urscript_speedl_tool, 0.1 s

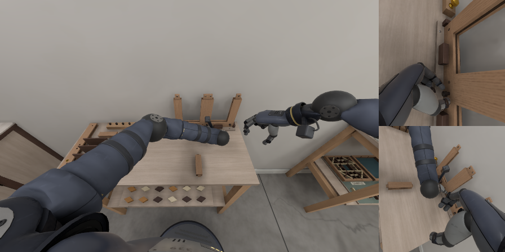R 257 386 305, 0 100 0, -71 0 70, 56, tips 15 11 125, 23 82 126, 6 82 125, -10 40 66, -22 39 59. L 107 580 536, 28 35 90, 80 -61 -1, 9, tips 15 -29 124, 15 -64 126, 6 -43 71, -9 -40 63, -21 -39 57. Base. Head 12 47. Camera 617, 0 73 68, 100 0 0

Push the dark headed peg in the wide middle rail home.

speedl(in_tool([0.000, 0.000, 0.000, 0.00, 0.00, 0.00]), a=5) # right
rq_move(105) # right
set_thumb([0.000, 0.000, 0.000]) # right
set_index([0.000, 0.000, 0.000]) # right
set_middle([0.000, 0.000, 0.000]) # right
set_ring([0.000, 0.000, 0.000]) # right
set_little([0.000, 0.000, 0.000]) # right
speedl(in_tool([-0.006, 0.000, -0.006, 0.00, 0.00, 0.00]), a=5) # left
rq_move(230) # left
set_thumb([0.000, 0.000, 0.000]) # left
set_index([0.000, 0.000, 0.000]) # left
set_middle([0.000, 0.000, 0.000]) # left
set_ring([0.000, 0.000, 0.000]) # left
set_little([0.000, 0.000, 0.000]) # left
set_base([0.000, 0.000, 0.00])
set_head([0.00, 0.00])
